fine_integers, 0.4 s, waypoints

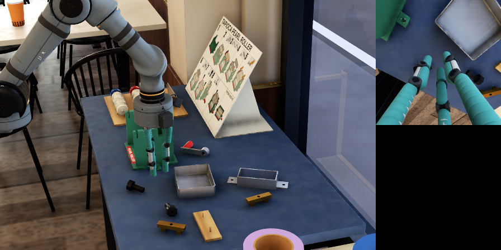R 563 -89 66, 0 0 -100, 98 -20 0, 27. Base. Camera 317 -1519 880, 21 88 -43, 97 -24 -4
56321,-8853,6624,-24284,-19920,-27,2696,0,0,0

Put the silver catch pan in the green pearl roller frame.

56820,-9005,6828,-24284,-19927,-36,2697,-1,-17,-2
